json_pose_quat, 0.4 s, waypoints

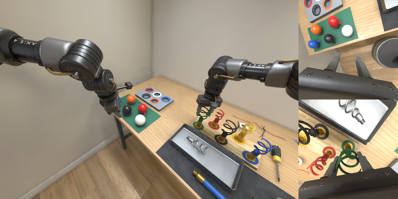R 613 -276 128, 0 0 -100, -2 100 0, 54. L 507 179 221, 33 -7 -94, -91 -30 -30, 48. Base. Camera 136 6 582, 79 6 -61, 8 -100 0
{"right": {"position": [0.613, -0.276, 0.128], "rotation": [0.000, 0.009, -1.000, 0.001], "gripper": 0.054}, "left": {"position": [0.507, 0.179, 0.221], "rotation": [0.072, -0.793, 0.585, -0.155], "gripper": 0.048}, "base": [0.000, 0.000, 0.000]}

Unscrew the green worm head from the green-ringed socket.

{"right": {"rotation": [0.000, 0.493, -0.870, 0.001], "gripper": 0.040}, "left": {"rotation": [0.073, -0.793, 0.585, -0.155]}, "base": [0.000, 0.000, 0.001]}
